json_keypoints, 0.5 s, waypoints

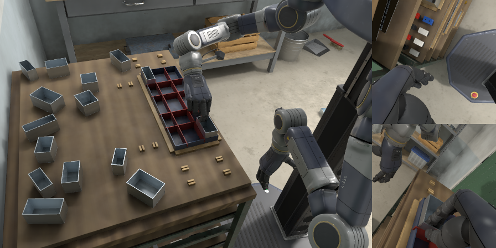R 380 -82 942, -3 23 -97, -8 97 23, 0, tips 15 38 124, 23 50 126, 7 52 125, -10 43 56, -22 42 51. L 140 89 820, -60 23 -76, -75 15 64, 96, tips 15 12 123, 21 -106 124, 4 -106 125, -13 -107 122, -28 -104 102. Base. Camera 598 569 1576, -18 -69 -70, -98 19 6
{"right": {"points": [383.4, -108.8, 1058.8, 380.4, -91.2, 939.7, 378.8, -71.8, 944.3], "thumb": [14.5, 38.5, 124.5], "index": [23.2, 50.2, 125.7], "middle": [6.6, 51.7, 125.1], "ring": [-10.1, 43.4, 55.6], "little": [-22.0, 41.9, 51.1]}, "left": {"points": [212.5, 61.2, 911.7, 96.4, 97.3, 857.1, 183.9, 80.0, 782.9], "thumb": [15.1, 12.0, 123.1], "index": [21.1, -105.7, 124.2], "middle": [4.0, -106.2, 125.3], "ring": [-12.5, -106.9, 121.6], "little": [-28.1, -104.4, 102.2]}, "base": [0.0, 0.0, 0.000]}

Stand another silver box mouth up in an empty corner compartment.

{"right": {"points": [383.4, -108.6, 1065.6, 381.2, -99.7, 944.4, 378.2, -63.0, 953.1], "thumb": [15.1, 29.4, 124.6], "index": [23.3, 64.6, 126.1], "middle": [6.6, 62.5, 125.1], "ring": [-10.1, 40.9, 58.6], "little": [-22.0, 41.4, 53.1]}, "left": {"points": [212.2, 61.3, 911.9, 96.1, 97.3, 857.1, 183.7, 79.9, 783.0]}, "base": [0.1, -0.2, 0.000]}
